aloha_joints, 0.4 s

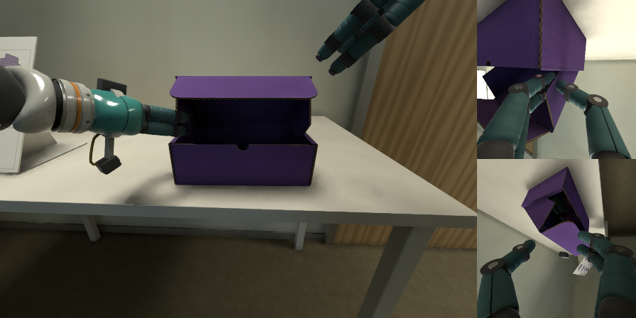R joints 68 74 -25 131 -104 68 97, 493 -136 225, 51 49 -71, -82 51 -24, 66, tips 0 -42 145, 12 41 147, -12 40 146. L joints 43 58 -34 124 -165 36 135, 560 112 109, 79 -54 -31, 57 82 0, 0, tips 0 7 144, 12 -8 148, -12 -7 146. Torso joints 415. Base. Head 0 24. Camera 192 0 200, 91 0 -41, 0 -100 0
[0.754, 1.005, -0.594, 2.162, -2.875, 0.623, 2.354, 0.00, 0.000, 0.007, 0.144, 0.012, -0.008, 0.148, -0.012, -0.007, 0.146, 1.182, 1.296, -0.437, 2.294, -1.820, 1.193, 1.699, 0.52, 0.000, -0.042, 0.145, 0.012, 0.041, 0.147, -0.012, 0.040, 0.146, 0.415, 0.000, 0.000, 0.000, 0.000, 0.420]

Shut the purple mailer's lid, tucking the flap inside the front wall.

[0.762, 1.010, -0.601, 2.158, -2.863, 0.625, 2.351, 0.00, 0.000, 0.000, 0.141, 0.012, 0.014, 0.135, -0.012, -0.003, 0.144, 1.674, 0.941, -0.751, 1.895, -1.728, 1.585, 1.428, 0.52, 0.000, -0.042, 0.145, 0.012, 0.041, 0.147, -0.012, 0.041, 0.146, 0.415, 0.000, 0.000, 0.000, -0.001, 0.420]
